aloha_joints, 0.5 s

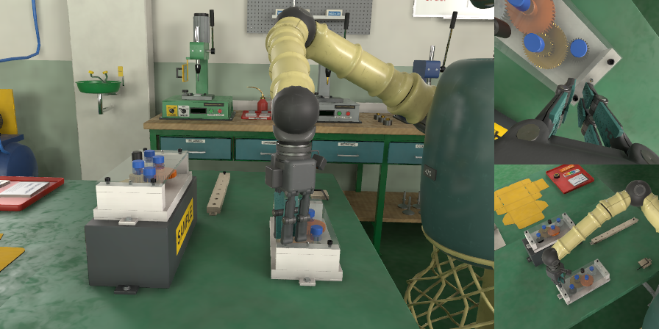R joints 119 -1 68 95 119 68 66, 609 266 944, 0 0 -100, -30 95 0, 16. Torso joints 552. Base. Camera 761 1029 1271, -9 -97 -25, -100 9 2
[2.073, -0.014, 1.189, 1.655, 2.083, 1.190, 1.160, 0.14, 0.552, 0.000, 0.000, 0.000]

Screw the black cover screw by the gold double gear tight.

[1.955, 0.036, 1.308, 1.653, 1.949, 1.311, 0.153, 0.14, 0.552, 0.000, 0.000, 0.000]
